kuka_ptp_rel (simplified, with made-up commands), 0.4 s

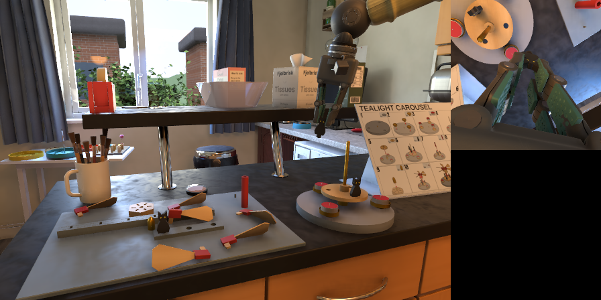R joints 166 56 5 114 113 58 -78, 643 -487 242, 19 1 -98, 95 25 19, 18. Torso joints 712. Base. Camera 293 206 311, 70 -68 -21, -69 -72 0

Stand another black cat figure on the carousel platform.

PTP_REL {A1 2.94, A2 2.78, A3 -1.47, A4 1.22, A5 -2.32, A6 1.92, A7 2.11}
GRIP(0.0)
